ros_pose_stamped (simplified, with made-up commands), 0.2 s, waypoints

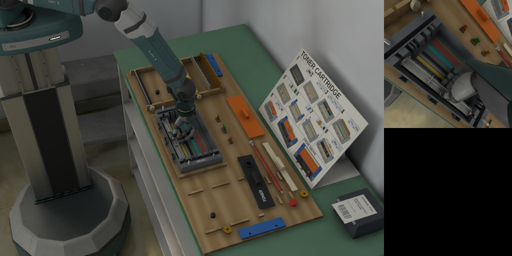R 375 432 46, 0 -58 -81, 3 81 -58, 12, tips 15 34 124, 24 61 125, 7 60 125. Base. Camera 1597 23 1386, -66 25 -71, 36 93 0
pose: {position: {x: 0.3754, y: 0.4318, z: 0.0457}, orientation: {x: 0.016, y: 0.952, z: -0.306, w: 0.003}}
gripper: {position: 0.0120}
thumb: {thumb_x: 0.0150, thumb_y: 0.0335, thumb_z: 0.1239}
index: {index_x: 0.0235, index_y: 0.0607, index_z: 0.1252}
middle: {middle_x: 0.0066, middle_y: 0.0604, middle_z: 0.1249}
base: {forward: 0.0000, left: 0.0000, turn_left: 0.000}

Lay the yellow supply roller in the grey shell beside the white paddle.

pose: {position: {x: 0.3754, y: 0.4321, z: 0.0505}, orientation: {x: 0.016, y: 0.952, z: -0.306, w: 0.003}}
gripper: {position: 0.0115}
thumb: {thumb_x: 0.0150, thumb_y: 0.0337, thumb_z: 0.1239}
index: {index_x: 0.0235, index_y: 0.0603, index_z: 0.1253}
middle: {middle_x: 0.0066, middle_y: 0.0604, middle_z: 0.1251}
base: {forward: -0.0002, left: 0.0000, turn_left: 0.000}
